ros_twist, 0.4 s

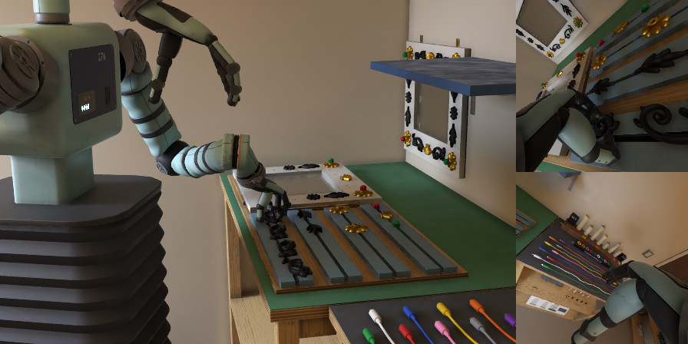R 397 -396 394, 0 0 -100, 100 0 0, 81, tips 13 -10 103, 18 89 104, 3 90 105. L 366 247 18, -1 -1 -100, -57 -82 2, 19, tips 13 -17 91, 14 -60 91, 5 -37 57. Base. Camera 638 -1148 495, -21 95 -24, 98 21 -3

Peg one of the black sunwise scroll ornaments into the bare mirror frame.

right_twist: {linear: {x: 0.001, y: 0.001, z: 0.000}, angular: {x: 0.00, y: 0.00, z: 0.00}}
right_gripper: {position: 0.081}
right_thumb: {thumb_x: 0.000, thumb_y: 0.000, thumb_z: 0.000}
right_index: {index_x: 0.000, index_y: 0.000, index_z: 0.000}
right_middle: {middle_x: 0.000, middle_y: 0.000, middle_z: 0.000}
left_twist: {linear: {x: 0.001, y: 0.001, z: 0.010}, angular: {x: 0.00, y: 0.01, z: 0.01}}
left_gripper: {position: 0.004}
left_thumb: {thumb_x: 0.000, thumb_y: 0.000, thumb_z: 0.000}
left_index: {index_x: 0.000, index_y: 0.000, index_z: 0.000}
left_middle: {middle_x: 0.000, middle_y: 0.000, middle_z: -0.007}
cmd_vel: {linear: {x: 0.000, y: 0.000}, angular: {z: 0.000}}
